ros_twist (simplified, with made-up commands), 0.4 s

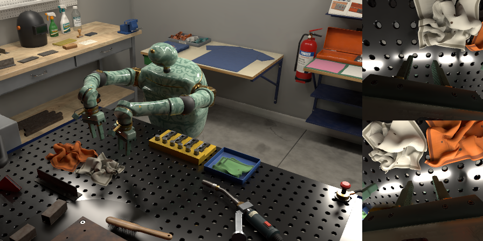R 659 -37 111, 1 19 -98, -3 -98 -19, 46. L 670 140 103, -1 -10 -100, -22 -97 10, 44. Base. Camera 1736 1163 1026, -74 -49 -47, -56 83 1

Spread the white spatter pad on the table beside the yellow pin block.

right_twist: {linear: {x: 0.013, y: 0.024, z: -0.024}, angular: {x: -0.04, y: 0.01, z: -0.07}}
right_gripper: {position: 0.046}
left_twist: {linear: {x: 0.008, y: -0.001, z: -0.015}, angular: {x: 0.03, y: -0.03, z: -0.62}}
left_gripper: {position: 0.044}
cmd_vel: {linear: {x: 0.000, y: 0.000}, angular: {z: 0.000}}
